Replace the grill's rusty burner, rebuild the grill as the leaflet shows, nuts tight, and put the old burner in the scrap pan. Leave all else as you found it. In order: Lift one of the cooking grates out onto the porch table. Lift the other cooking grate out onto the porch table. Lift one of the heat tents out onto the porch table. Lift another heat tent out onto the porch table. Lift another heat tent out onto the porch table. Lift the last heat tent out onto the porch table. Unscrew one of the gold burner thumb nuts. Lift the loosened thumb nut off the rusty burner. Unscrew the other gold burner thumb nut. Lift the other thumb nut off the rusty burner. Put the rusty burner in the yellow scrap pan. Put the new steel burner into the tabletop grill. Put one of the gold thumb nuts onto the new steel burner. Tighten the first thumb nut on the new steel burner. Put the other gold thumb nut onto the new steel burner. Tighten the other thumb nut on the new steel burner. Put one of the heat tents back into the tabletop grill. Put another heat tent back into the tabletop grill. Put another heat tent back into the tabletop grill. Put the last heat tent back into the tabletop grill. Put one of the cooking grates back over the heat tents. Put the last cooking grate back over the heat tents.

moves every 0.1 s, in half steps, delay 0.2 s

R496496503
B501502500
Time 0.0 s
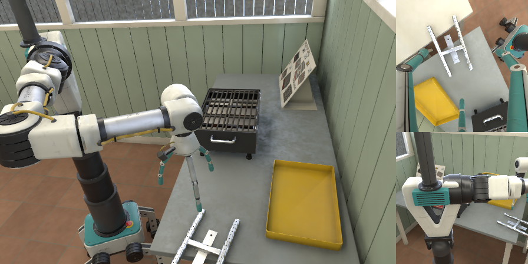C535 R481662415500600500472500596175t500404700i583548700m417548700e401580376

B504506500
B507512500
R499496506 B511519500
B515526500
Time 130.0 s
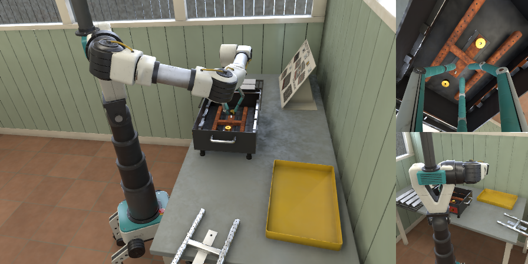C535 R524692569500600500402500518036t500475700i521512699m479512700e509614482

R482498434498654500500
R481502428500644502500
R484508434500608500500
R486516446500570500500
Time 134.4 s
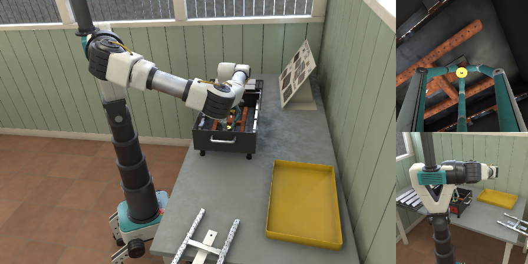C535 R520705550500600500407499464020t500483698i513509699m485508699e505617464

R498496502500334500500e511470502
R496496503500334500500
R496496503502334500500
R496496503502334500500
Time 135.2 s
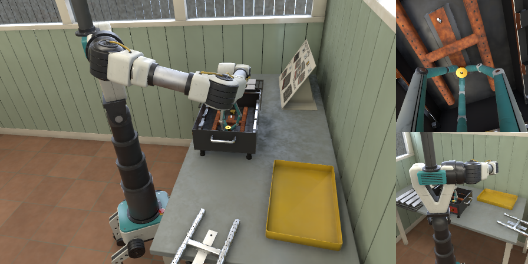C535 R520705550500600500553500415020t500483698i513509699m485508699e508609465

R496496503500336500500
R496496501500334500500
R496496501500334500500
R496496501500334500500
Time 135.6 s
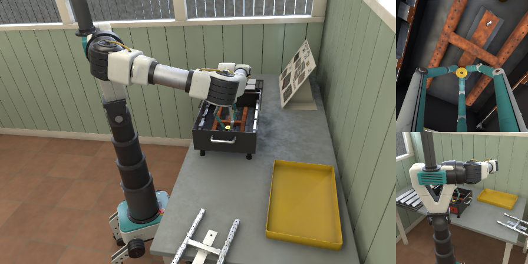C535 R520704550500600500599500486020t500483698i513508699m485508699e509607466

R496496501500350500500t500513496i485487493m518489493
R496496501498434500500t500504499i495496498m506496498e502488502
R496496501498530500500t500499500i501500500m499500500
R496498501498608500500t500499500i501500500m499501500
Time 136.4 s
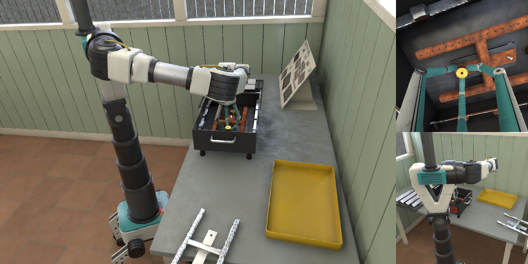C535 R520704550500600500591500542025t500480699i516509699m483510700e509605466

R498498500500670500500t500501500
R498498500500670498500t500499501i502501500m499501500e495514493
R498496500500670498500t500498501
R496498501500668500500i502500500m499501500
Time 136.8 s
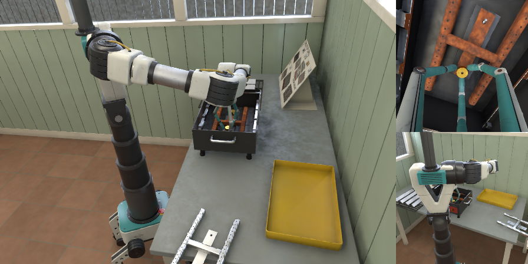C535 R520704550499600500590501456029t500479698i518511699m481510700e508608465

R496498501500668500500t500499500
R498498500500668500500t500499500i501500500
R498498502498670500500
R496498503498670500500
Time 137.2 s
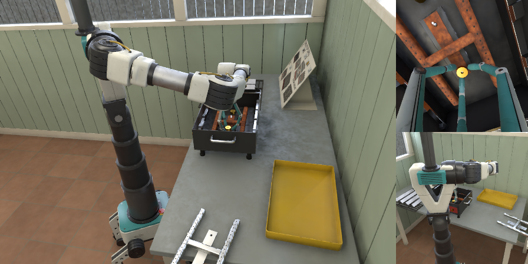C535 R520704550500600500521500402033t500477699i520511699m480511700e507611464

R498498502498670500500
R498498502500668498500
R498498500500668498500e493518495
R496498501500668498500
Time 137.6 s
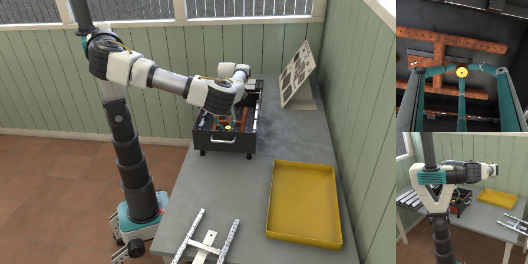C535 R520704550500600500436500423033t500477699i520512699m480511700e506614464

R498496500500670500500
R498496502500670500500
R498498502500670500500
R498498502498668500500
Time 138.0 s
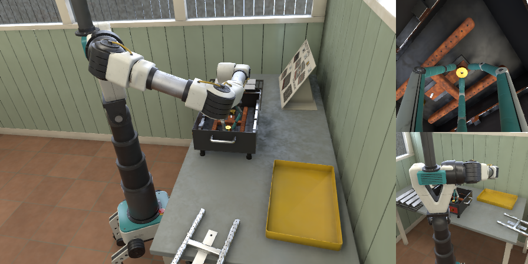C535 R520704550500600500400500501034t500477699i520512699m480511700e505618463

R496498501498668500500
R498498500500668500500
R496498501500662500500t500502500i498499500m503498499
R498498500500620500500t500508500i493496500m505497499
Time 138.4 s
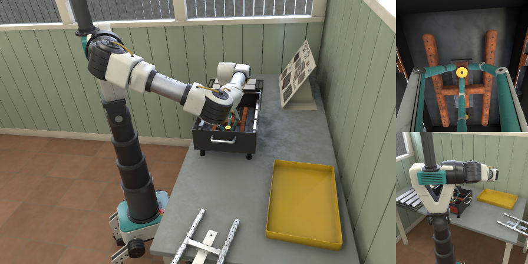C535 R520704550500600500439500579034t500477699i520512699m480511700e503622464

Rt500509500i496498500m505498500
R498498502500530500500t500504500i496498500m504498500
Rt500503499i495497499m504497499
R496498503t500510496i486492495m512492495
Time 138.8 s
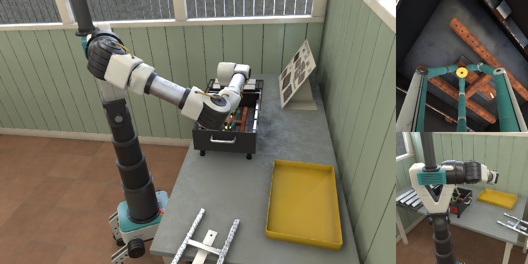C535 R520704550500600500505500600024t500482700i516509700m483510699e501627463

Rt500517494i478488491m521487491
Rt500519493i476487489m523486490
hold
hold
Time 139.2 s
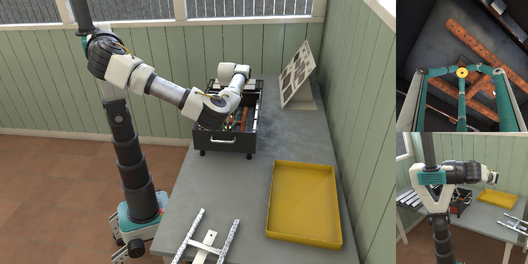C535 R520704550500600500509500600021t500483699i515508699m485508699e501627463

R496496503500450500500
R496496503500400500500e512474498
R496496503500358500500
R498496502500342500500i478485490m525490490
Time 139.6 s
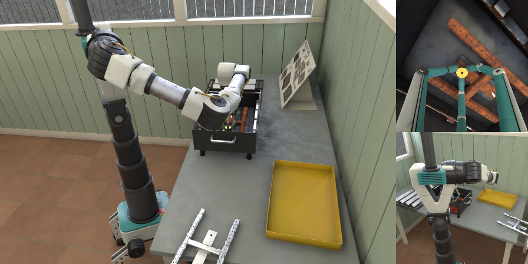C535 R520704550500600500505500600021t500484699i514509699m484508699e501627463

R498496502500334500500
R496496503500332500500
R496496503500330500500
R496496503500332500500
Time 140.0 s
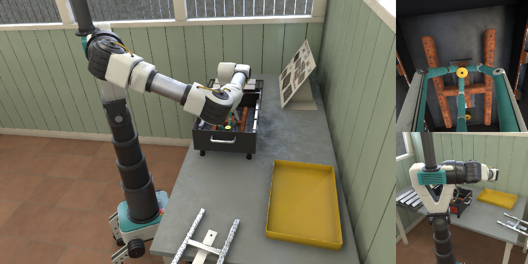C535 R520704550500600500426500567021t500484699i514509699m484508699e503622464

R496496501500332500500
R496496501500332500500
R496496501500330500500i478485490m524490490
R496496501500330500500
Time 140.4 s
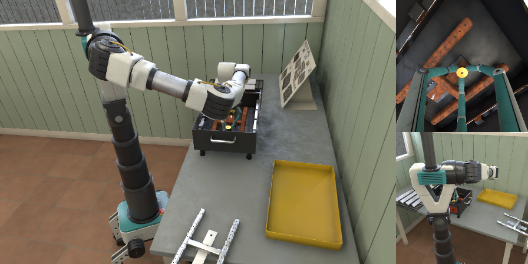C535 R520704550500600500401500484021t500484699i514509699m485508699e505618464

R496496501500330500500e510470498
R496496501500330500500
R498496500500330500500
R498496500500332500500
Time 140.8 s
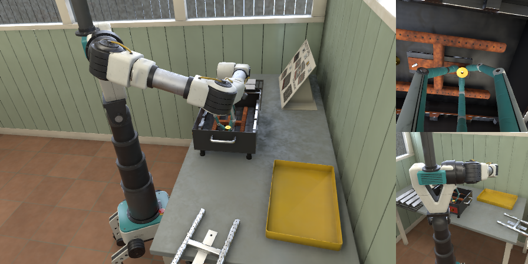C535 R520704550500600500452500413021t500484699i515508699m485508699e506614465

R498496500500332502500
R498496500500332502500
R498496500500330500500
R498496500500330500500
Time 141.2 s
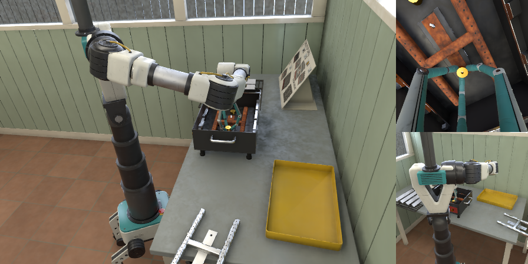C535 R520704550500600500538500407021t500484698i515509699m485508699e508610465

R498496502500330500500
R498496502500330500500
R498496502500332500500
R498496502500332500500i478484490m525491490e505480503
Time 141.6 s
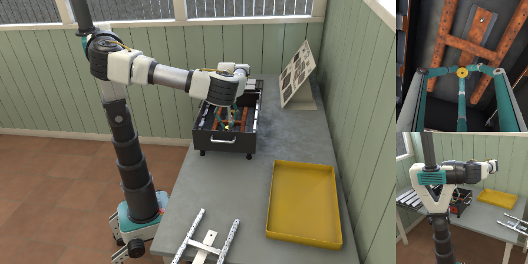C535 R520704550500600500596500472021t500484698i515509699m485508699e509607465

R498496502500332500500
R498496502500346500500t500513496i483488493m519493493
R498496502500430500500t500505499i494496498m506497498
R496496503500526500500t500499500i500501500m499500500
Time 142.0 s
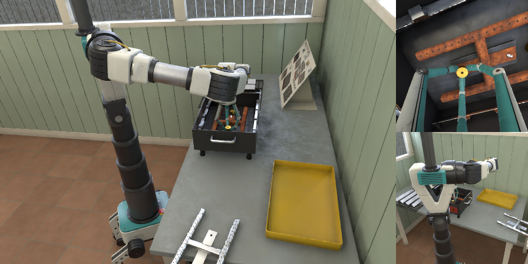C535 R520704550500600500588500548021t500484699i515508699m485509699e509604466

R496498503500608500500i501501500m499500500
R496498503500648500500t500499500m498500500
R496498503500662500500t500499500i501502500m498501500e497512494
R498498500500666500500t500498500i502502500m498501500
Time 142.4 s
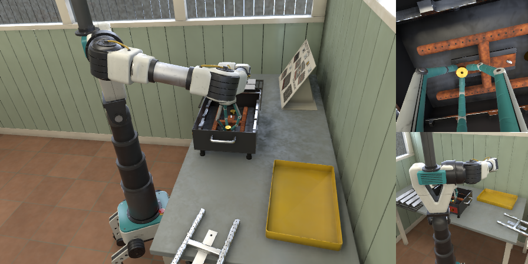C535 R520704550500600500586500551025t500481699i517509699m483510699e509604466

R498498500500668500500
R498498500500668500500i502501500
R498498500500670500500t500499500
R498498500500670500500t500498500m499501500
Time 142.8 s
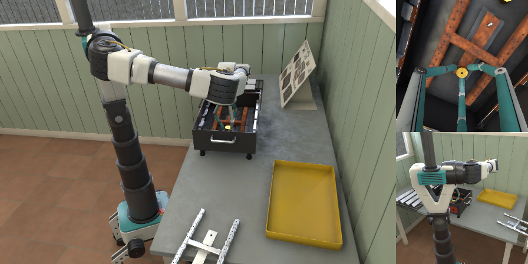C535 R520704550500600500594500466030t500479699i518511699m481511699e509606466

R498498502500670500500i501500500
R496498501500668500500
R496498501498668500500
R498498502498668498500
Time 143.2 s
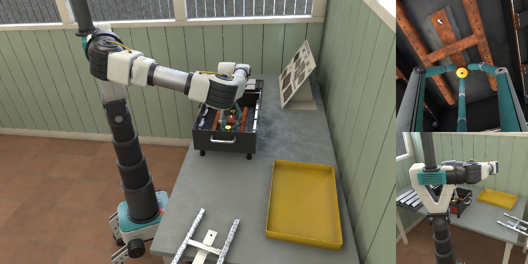C535 R520704550500600501532501405033t500477699i520511699m480511699e508610465

R498498502498670500500
R496498503500670498500e493518495
R498498500500670500500
R498498500500668500500
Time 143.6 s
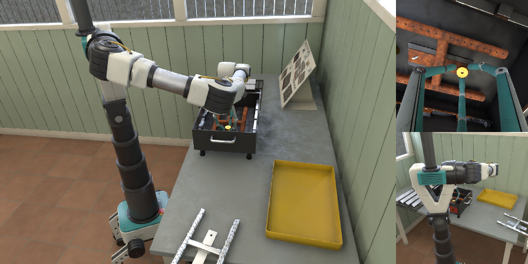C535 R520704550500600500446500416033t500477699i520511699m480512699e507613464

R498498500500668500500
R496498503498668500500
R496498501498670500500
R496498503498670500500
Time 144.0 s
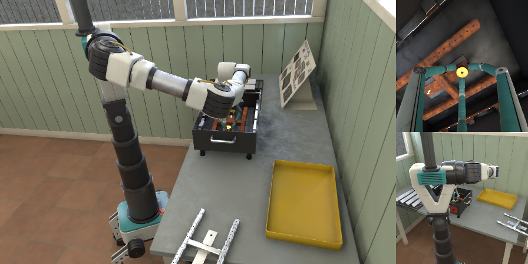C535 R520704550500600500401500490033t500477699i520511699m480512699e505617464

R498498500500670498500
R498498500500668498500
R498498500500668500500e487526496
R498498500500660500500t500502500i498499500m502499500
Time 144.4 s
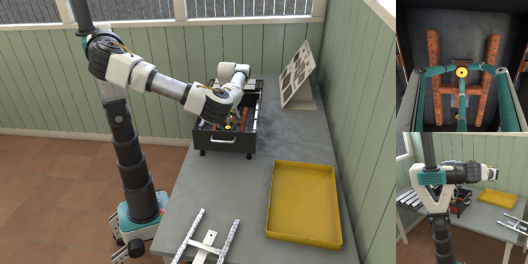C535 R520704550500600500430500572033t500477699i520511699m480512699e503621464

R498498502500620500500t500507500i493496500m507496500
Rt500501500i497499500m502499500
Rt500507498i490494497m509494497
Rt500513496i485491494m515490494
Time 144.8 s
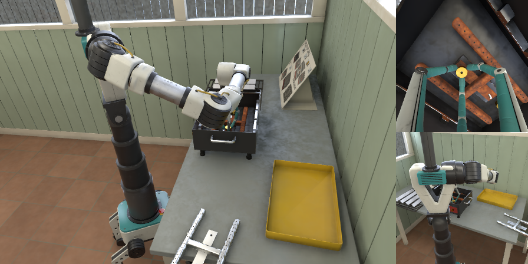C535 R520704550500600500501500600025t500481699i516509699m484510699e502625463

R496496501500504500500t500513496i485491494m516490494
R496496501i485492494
Rt500511496
hold
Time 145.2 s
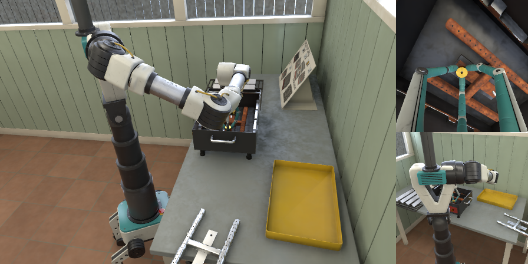C535 R520704550500600500509500600022t500482699i515508699m485509699e501626463

Rm515492494
Rt500511497i484491494m516491494
Rt500513496i482490493m519489493
Rt500515495i479488491m521488491
R496496503500492500500t500516495i478488491m522488491
R496496503500450500500
R496496503500402500500
R498496502500362500500
